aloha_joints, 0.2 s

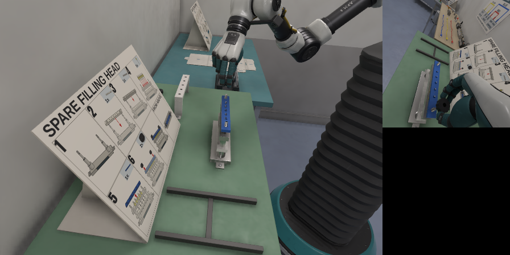R joints 32 24 92 39 -90 -20, 562 -330 177, 0 0 -100, 90 43 0, 22, tips 15 26 125, 24 65 125, 6 62 125, -10 43 56, -22 42 51. Torso joints 436. Base. Camera 1064 105 470, -52 -62 -59, -79 61 6
[0.564, 0.427, 1.607, 0.689, -1.563, -0.354, 0.23, 0.015, 0.026, 0.125, 0.024, 0.065, 0.125, 0.006, 0.062, 0.125, -0.010, 0.043, 0.056, -0.022, 0.042, 0.051, 0.436, 0.000, 0.000, 0.000]

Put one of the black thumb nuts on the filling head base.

[0.614, 0.451, 1.517, 0.831, -1.604, -0.573, 0.07, 0.015, 0.041, 0.121, 0.023, 0.059, 0.124, 0.006, 0.054, 0.121, -0.011, 0.042, 0.056, -0.022, 0.042, 0.051, 0.436, 0.000, 0.000, 0.000]
